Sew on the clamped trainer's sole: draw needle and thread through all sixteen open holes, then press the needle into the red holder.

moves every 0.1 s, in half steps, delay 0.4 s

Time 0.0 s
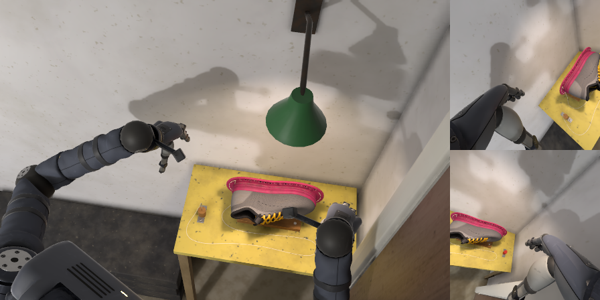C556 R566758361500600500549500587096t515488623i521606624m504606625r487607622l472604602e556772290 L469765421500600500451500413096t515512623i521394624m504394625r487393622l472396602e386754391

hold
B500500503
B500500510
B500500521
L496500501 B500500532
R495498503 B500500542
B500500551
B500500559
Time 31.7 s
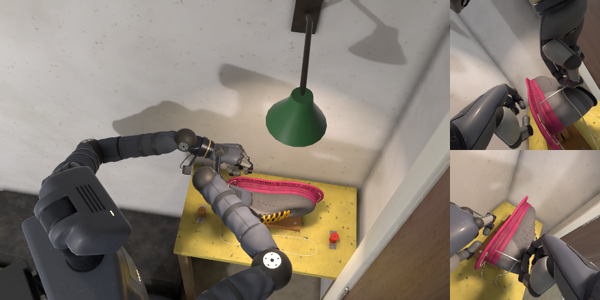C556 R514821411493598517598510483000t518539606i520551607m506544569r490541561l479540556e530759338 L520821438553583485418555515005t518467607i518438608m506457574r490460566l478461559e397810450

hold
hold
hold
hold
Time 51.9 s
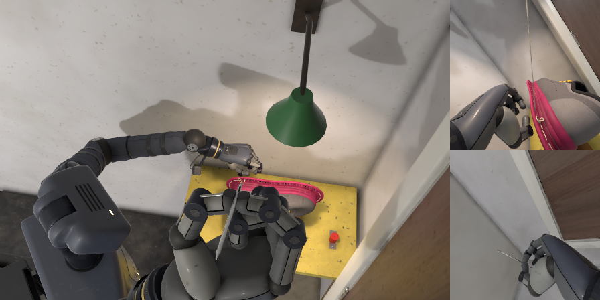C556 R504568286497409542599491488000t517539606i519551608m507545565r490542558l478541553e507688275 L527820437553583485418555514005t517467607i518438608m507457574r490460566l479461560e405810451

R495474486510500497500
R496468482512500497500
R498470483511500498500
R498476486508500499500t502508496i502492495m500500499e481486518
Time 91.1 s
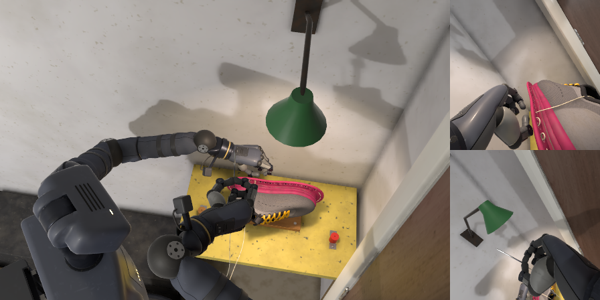C556 R509710369505539592600505492000t518539606i520550608m507544569r490541562l479540556e537722280 L535820436552584485417554514005t517467606i518439608m506456574r490460566l478460559e413810450

R516590552473502502500
R516590552474502505500
R514592551474500505500e505522549
R512596544472500504500e502522547
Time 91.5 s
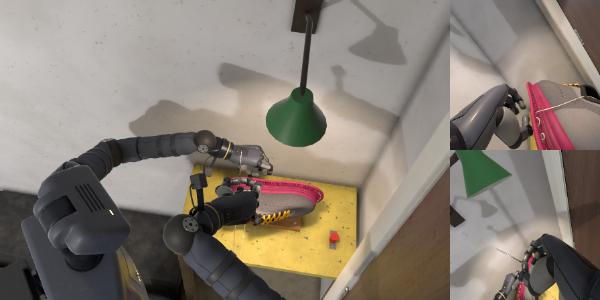C556 R513730380503556582599507491000t518539606i520551608m507544569r490541562l479540556e540727290 L535820436552584485417554514005t517467606i518439608m506456574r490460566l478460559e413810450

R508598536472500504500e502528547
R506600529471500506500e501530546
R502602524471500506500
R500604520471500506500
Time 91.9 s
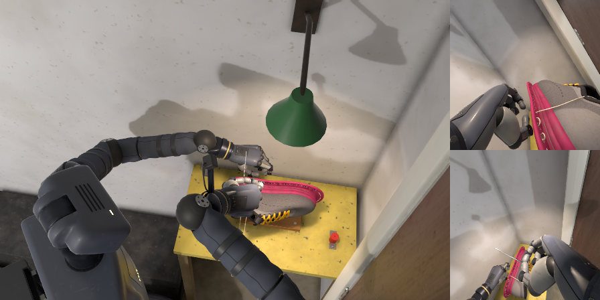C556 R516748390502570571599508490000t518539606i520551608m507544569r490541562l479540556e541732301 L535820436553584485417554514005t517467606i518439608m506456574r490460566l478460559e413810450

R498604516471500506500
R499604514471500506500e493534542
R504604518472500504500e492532541
R509602522472500504500
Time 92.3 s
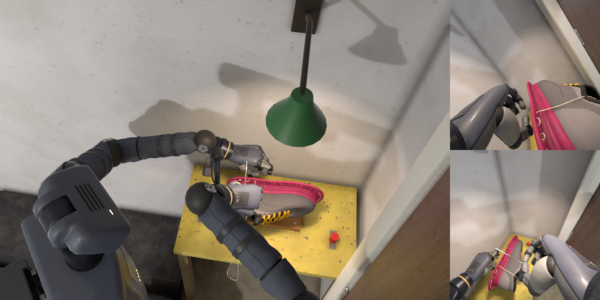C556 R517771395499584554599509488000t518539606i520551608m507544569r490541562l479540556e541740311 L535820436552584485417554514005t517467606i518439608m506456574r490460566l478460559e413810450

R520600527472500504500
R532594534475500504500
R542582537479500504500
R546568535482500504500e484522535
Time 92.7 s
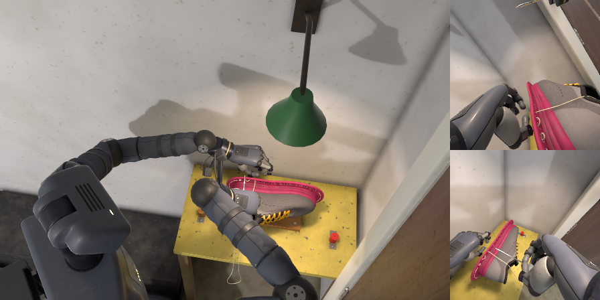C556 R517795399495594534598510486000t518539606i520551608m507544569r490541562l479540556e539748321 L535820436552584485417554514005t517467606i518439608m506456574r490460566l478460559e413810450

R538548529489500502500e486512529
R526528519493500500500e491512516
R513512510
R506502502
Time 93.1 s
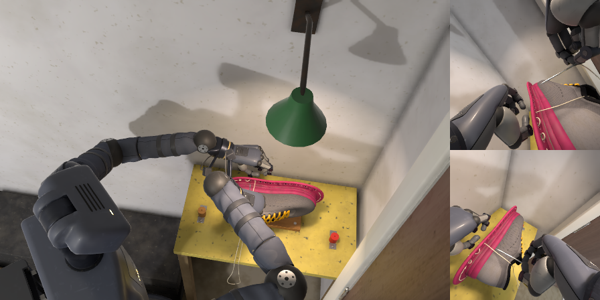C556 R525814405492598516598511484000t518539606i520551608m507544569r490541562l479540556e536756329 L535820436552584485417554514005t517467606i518439608m506456574r490460566l478460559e413810450

hold
hold
hold
hold
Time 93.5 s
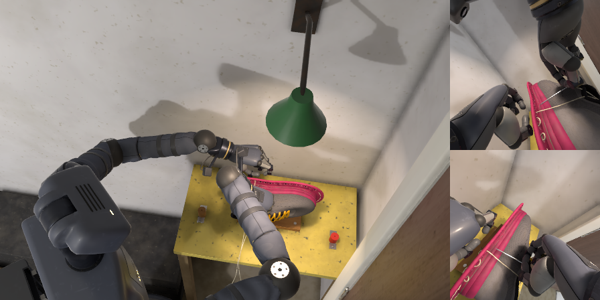C556 R529820409492599511598510483000t518539606i520551608m507544569r490541562l479540556e534758332 L535820436553584485417554514005t517467606i518439608m506456574r490460566l478460559e413811451

hold
hold
hold
hold
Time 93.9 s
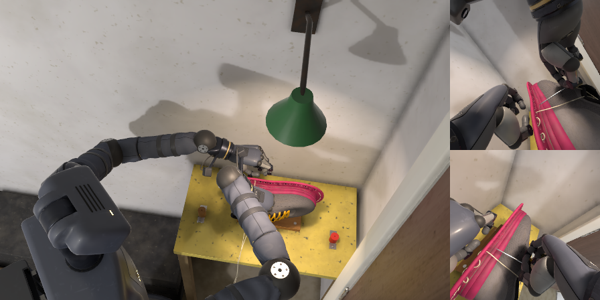C556 R530820409492599511598510483000t518539606i520551608m507544569r490541562l479540556e534758332 L535820436552584485417554514005t517467606i518439608m506456574r490460566l478460559e413811451

hold
hold
R500500500
hold
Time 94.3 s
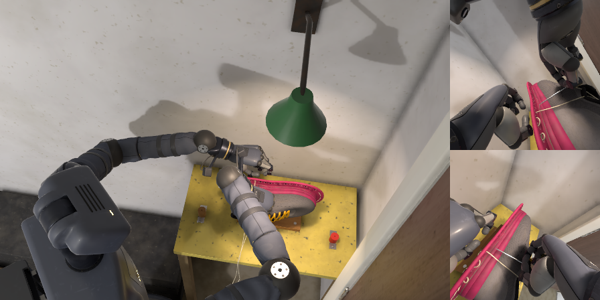C556 R530820409492599511598510483000t518539606i520551608m507544569r490541562l479540556e534758332 L535820436552584485417554514005t517467606i518439608m506456574r490460566l478460559e413811451

hold
hold
hold
hold
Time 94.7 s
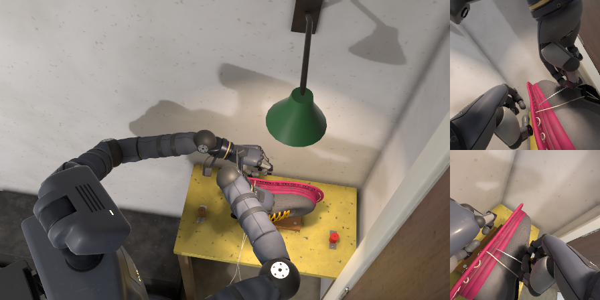C556 R530820409492599511598510483000t518539606i520551608m507544569r490541562l479540556e534758332 L535820436552584485417554514005t517467606i518439608m506456574r490460566l478460559e413811451

hold
hold
hold
hold
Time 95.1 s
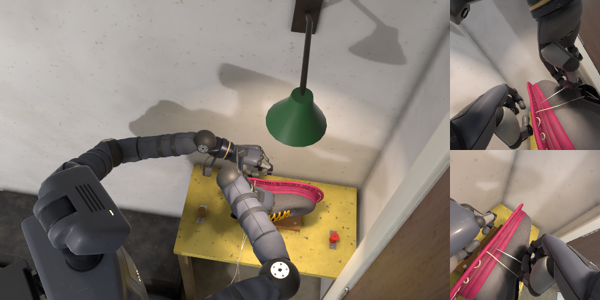C556 R530820409492599511598510483000t518539606i520551608m507544569r490541562l479540556e534758332 L535820436552584485417554514005t517467606i518439608m506456574r490460566l478460559e413811451

hold
hold
hold
hold
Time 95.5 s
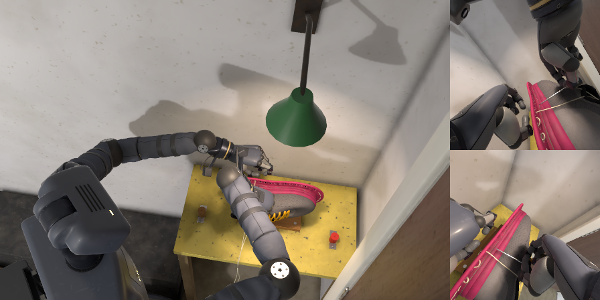C556 R530820409492599511598510483000t518539606i520551608m507544569r490541562l479540556e534758332 L535820436552584485417554514005t517467606i518439608m506456574r490460566l478460559e413811451

hold
hold
hold
hold
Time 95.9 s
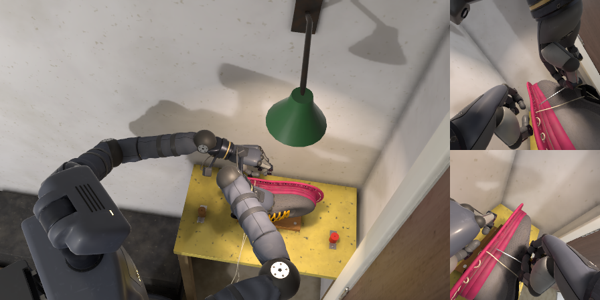C556 R530820409492599511598510483000t518539606i520551608m507544569r490541562l479540556e534758332 L535820436552584485417554514005t517467606i518439608m506456574r490460566l478460559e413811451

R500500503499506502500
R500500507499510502500
R499500512499508502500
R502500514
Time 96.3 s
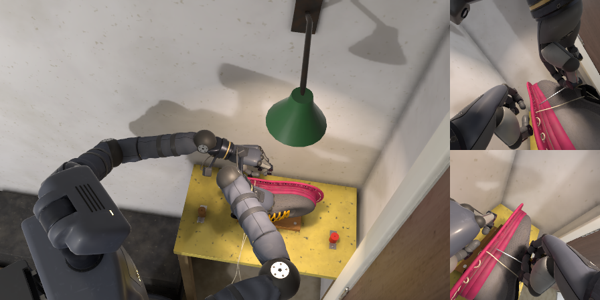C556 R530820409492599511598510483000t518539606i520551608m507544569r490541562l479540556e534758332 L535820436552584485417554514005t517467606i518439608m506456574r490460566l478460559e413811451

R503500512
R502500514
R503498520
R505498526
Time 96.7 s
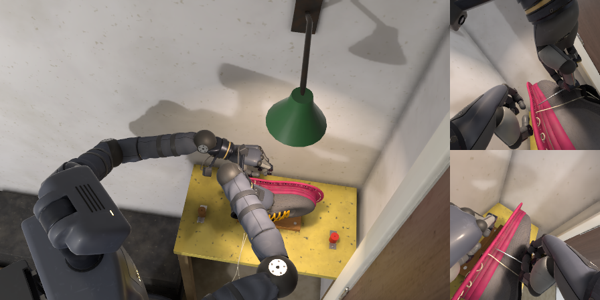C556 R530820411491599511597511478000t518539606i520551608m507544569r490541562l479540556e532758335 L535820436552584485417554514005t517467606i518439608m506456574r490460566l478460559e413811451

R505500534
R507500538e478520529
R504500531e482522521
R503502520
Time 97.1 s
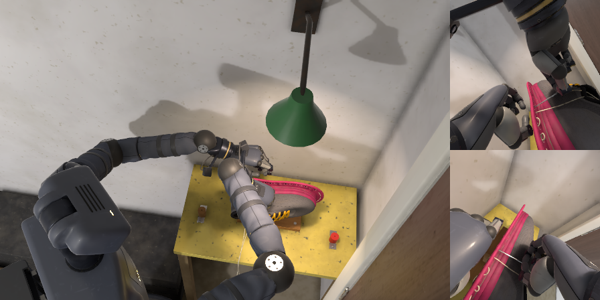C556 R530820414491599511597511478000t518539606i520551608m507544569r490541562l479540556e530759338 L535820436552584485417554514005t517467606i518439608m506456574r490460566l478460559e413811451

R503500510501500498500
hold
hold
hold
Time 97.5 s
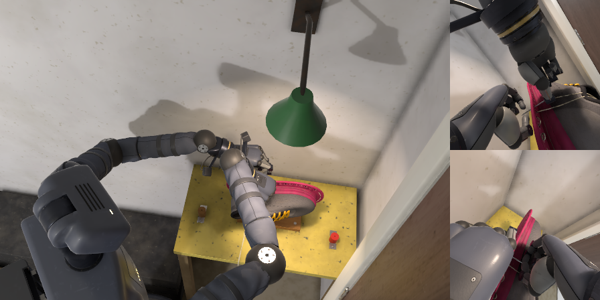C556 R531820421491599511597511478000t518539606i520551608m507544569r490541562l479540556e526762343 L535820436553584485417554514005t517467606i518439608m506456574r490460566l478460559e413810450

hold
hold
hold
hold
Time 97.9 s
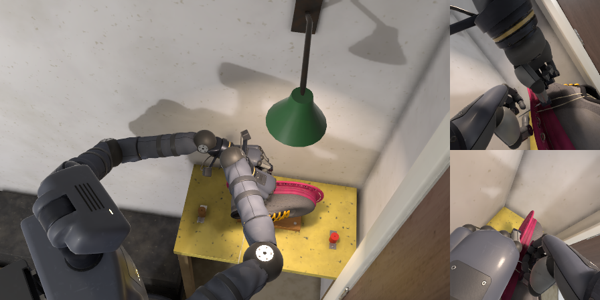C556 R532820422492599511597510478000t518539606i520551608m507544569r490541562l479540556e526762343 L535820436552584485417554514005t517467606i518439608m506456574r490460566l478460559e413810450

hold
hold
hold
hold
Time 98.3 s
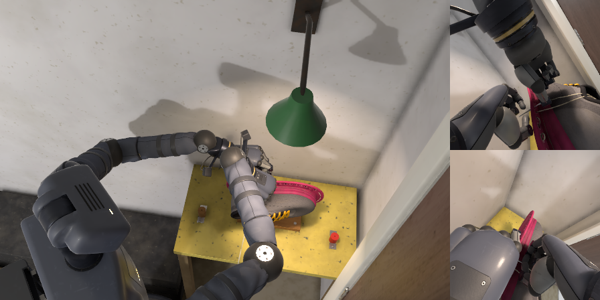C556 R532820422492599511597510478000t518539606i520551608m507544569r490541562l479540556e526762343 L535820436552584485417554514005t517467606i518439608m506456574r490460566l478460559e413810450

hold
hold
hold
Lt500496500i500505500
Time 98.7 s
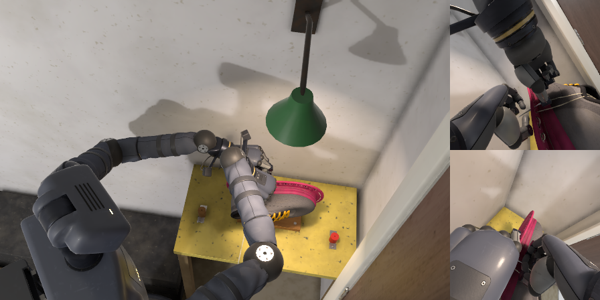C556 R532820422492599511597510478000t518539606i520551608m507544569r490541562l479540556e526762343 L535820436552584485417554514005t517467606i518439608m506456574r490460566l478460559e413810450

hold
L498498499i500505500
Li501505500
Lt500499501i501505500
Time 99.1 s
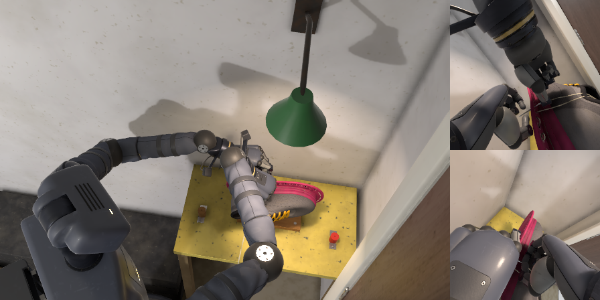C556 R532820422492599511597510478000t518539606i520551608m507544569r490541562l479540556e526762343 L535820436552584485417554514004t517467606i518439608m506456574r490460566l478460559e413810450

L500500500t500498500i501505499
Lt500497500
Lt500496500i500501500
Rt501505497i501494496m500500499r500500499 Lt500500499i500501499
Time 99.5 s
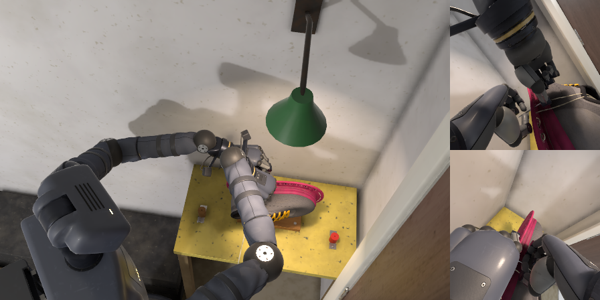C556 R532820422492599511597510478000t518539606i520551608m507544569r490541562l479540556e526762343 L535820436552584485417554514000t517463606i519445608m506456574r490460566l478460559e413810450

Lt501498498i501504498m500500499r500500498l501500499
Rt500504498i500495497 Lm500500497r500500497l501500498
Lt500497498l501500497
Lm500500497r500500497
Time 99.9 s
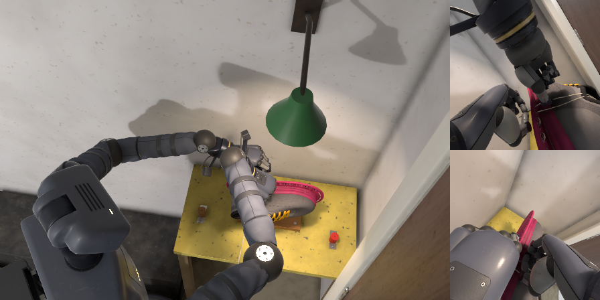C556 R532820422492599511597510478000t518539606i520551608m507544569r490541562l479540556e526762343 L535820436553584485417554514000t517461607i519448608m506456574r490460566l478460559e413810450

Lm500500497r500500497l500500498
Li500504498m500500497l500499498
Rt501505497i500494496 Lt500496498m500500497r500499497l500499498
Lt500495498i500505497m500500497l500499498
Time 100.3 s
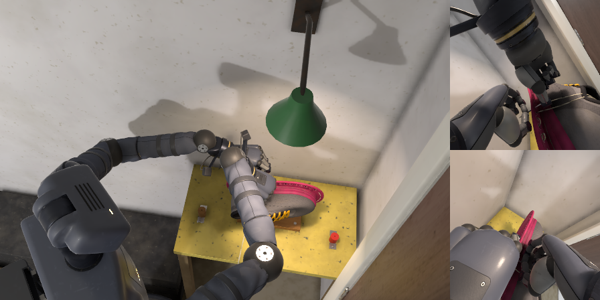C556 R532820422492599511597510478000t518539606i521551608m507544569r490541561l479540556e526762343 L535820436553584485417554514000t518461606i520449608m506456571r490460563l479460557e413810450

hold
Lt501495498m500500497r500499498l500499498
hold
hold
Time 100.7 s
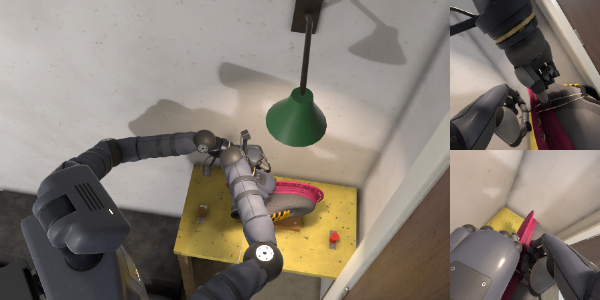C556 R532820422492599511597510478000t517539606i520550608m507544569r490541561l479540556e526762343 L535820436552584485417554514000t517461606i519449608m506456567r490459560l478459554e413810450

Lm500499499r500499498l500500499
Rt501504498i501496497m500500501r500500501 Lt501493497i501507496
Rt501501499i500500498m500500502r500500502l500500501 Lt501491495i502509494r500499499
Rt500496500i499507500r500499503l500500502 Lt501490495i502510494l501500500
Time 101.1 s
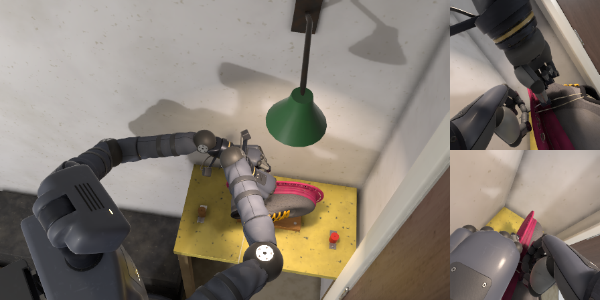C556 R532820422492599511597510478000t517539606i519550608m507544568r490541561l479540556e526762343 L535820436552584485417554514000t517461606i519449608m507456564r490458557l478458552e413810450

Rt500494501i498510500m500500502r500499503l500499503 Li502511493
Rt500494501i499510501m500500502 Lt502489494
Rm500500502r500500502l500500502 Li502511492
Ri500502500m500500502
Rm500500502 Lt501490494i502510493
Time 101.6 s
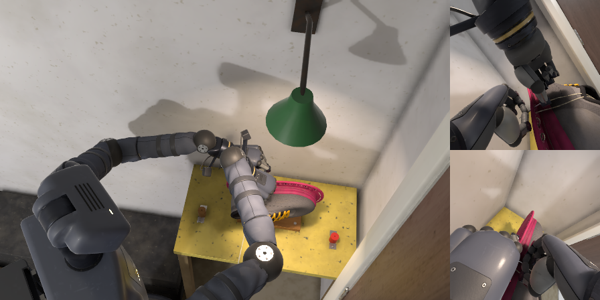C556 R532820422492599511597510478000t517537606i519554607m507544570r491540564l479539557e526762343 L535820436552584485417554514000t517461606i519449608m507455563r490457556l478458551e413810450

L500500500
hold
L501500506t502489494i503511492
L504500518
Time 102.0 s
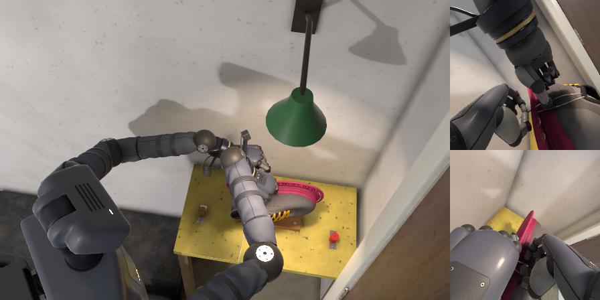C556 R532820422492599511597510478005t517533607i518562608m507544573r491540566l478539559e526762343 L535820436552584485417554514000t518461606i519449608m507455563r490457556l478458551e413810450

L506500532
L508500543
R503498500 L508500546
R508490499499494494500 L512500541
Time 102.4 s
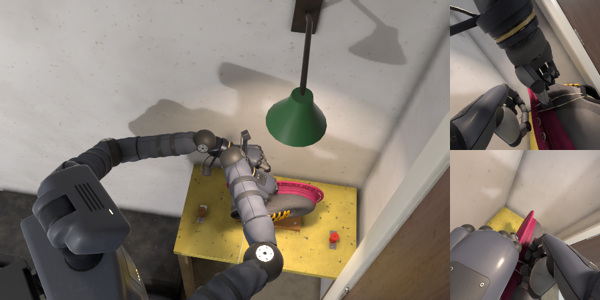C556 R532820422492599511597510478005t517533607i518562608m507544574r491540566l478539559e526762343 L535820437552584485417554514000t517461606i519449608m507455563r490457556l478458551e413809451

R516488499500490490500 L516498532
R518502499500494493500 L521498516
R516514499501498496500e501514498 L522498504
R508512499e501524496 L514500501
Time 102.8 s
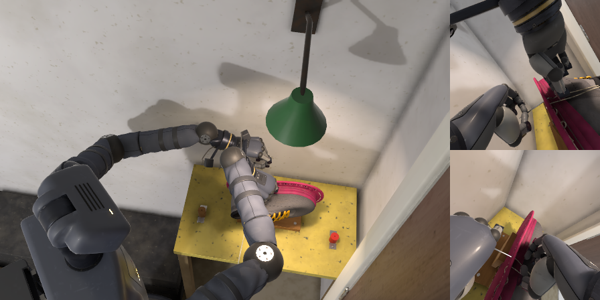C556 R532820422492599511597510479005t517533607i518562608m507544574r491540566l478539559e526761343 L537820446552584485417554514000t517461606i519449608m507455563r490457556l478458551e415807453

R503504500e501518496
hold
hold
hold
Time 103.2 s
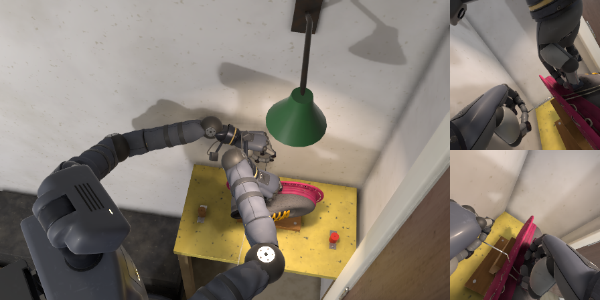C556 R536820422497599511598505483005t517533607i518562608m507544574r491540566l478539559e527763342 L541820449552584485417554514000t517461606i519449608m507455563r490457556l478458551e419807453

hold
hold
hold
hold
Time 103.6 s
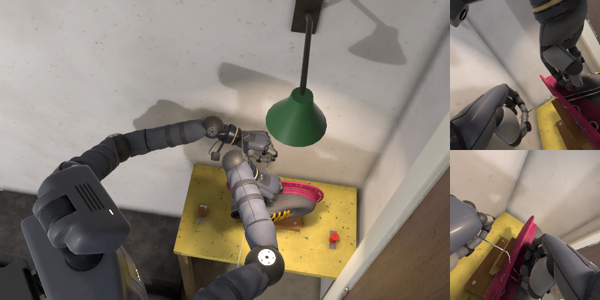C556 R536820422497599511598505483005t517533607i518562608m507544574r491540566l478539559e527764342 L541819449553584485417554514000t517461606i519449608m507455563r490457556l478458551e419806453

hold
hold
hold
L500500493501504498500
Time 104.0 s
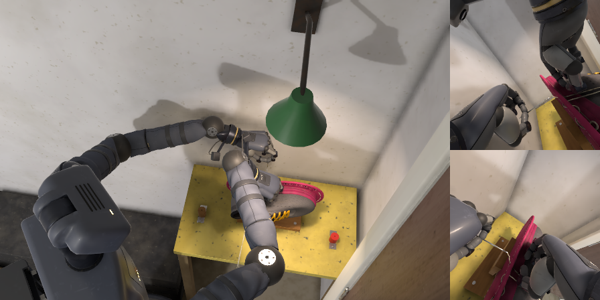C556 R536821422497599511598505483005t517533607i518562608m507544574r491540566l478539559e527764342 L541820449553584485417554514000t517461606i519449608m507455563r490457556l478458551e419806453

L500498487501506498500
L499498484
L499500484
L496500485
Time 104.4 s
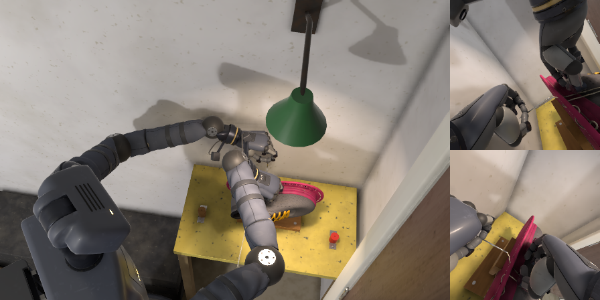C556 R536821422497599511598505483005t517533607i518562608m507544574r491540566l478539559e527764342 L541820449553584485418555515000t517461606i519449608m507455563r490457556l478458551e419807452

L498500486
L499500492
hold
hold
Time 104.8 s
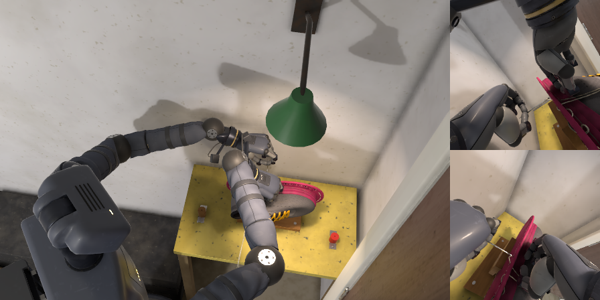C556 R536821422497599511598505483005t517533607i518562608m507544574r491540566l478539559e527764342 L541820445553583484418555517000t517461606i519449608m507455563r490457556l478458551e419807452

hold
L498498489
L495498476503502500500
L492498467
L493498462
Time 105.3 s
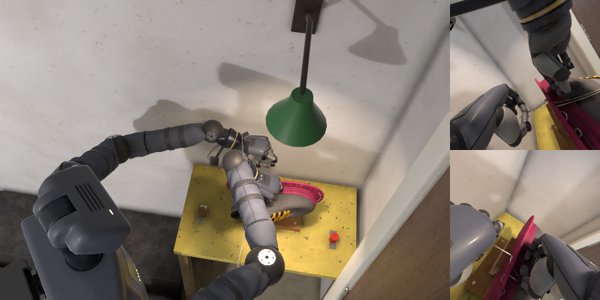C556 R536821422497599511598505483005t517533607i518562608m507544574r491540566l478539559e527764342 L541820444553583484418555517000t517461606i519449608m507455563r490457556l478458551e419807452

L494500468
L497500478
L498500489
hold
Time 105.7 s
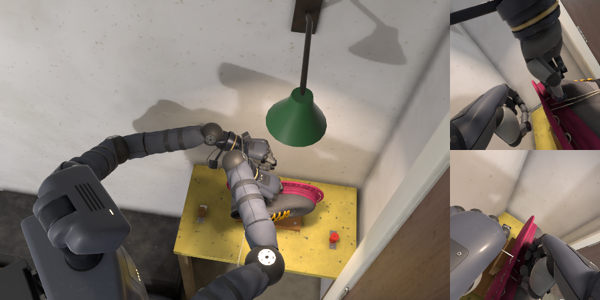C556 R536821422497599511598505483005t517533607i518562608m507544574r491540566l478539559e527764342 L540819439553584485418555518000t517461606i519449608m507455563r490457556l478458551e417808451

hold
hold
hold
hold
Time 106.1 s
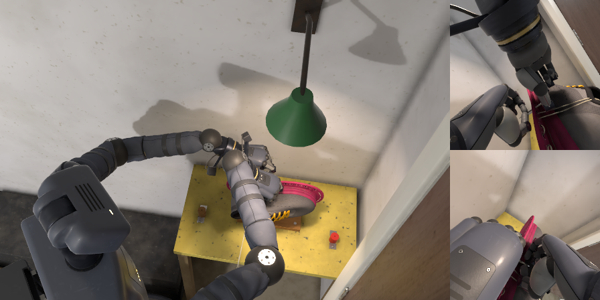C556 R536821422497599511598505483005t517533607i518562608m507544574r491540566l478539559e527764342 L539819435553584484418555518000t517461606i519449608m507455563r490457556l478458551e417809451

hold
hold
hold
hold
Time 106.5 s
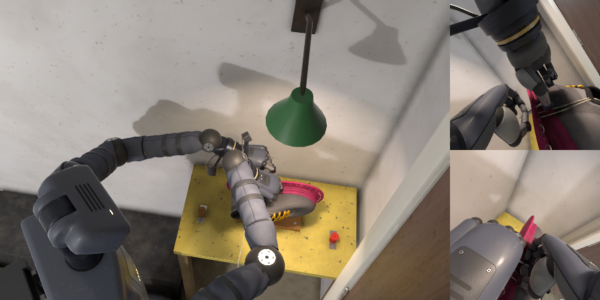C556 R536821422497599511598505483005t517533607i518562608m507544574r491540566l478539559e527764342 L539819435553584484418555518000t517461606i519449608m507455563r490457556l478458551e417809451

hold
R500502500t500505500i500495500
hold
Ri501495500
Ri501495500
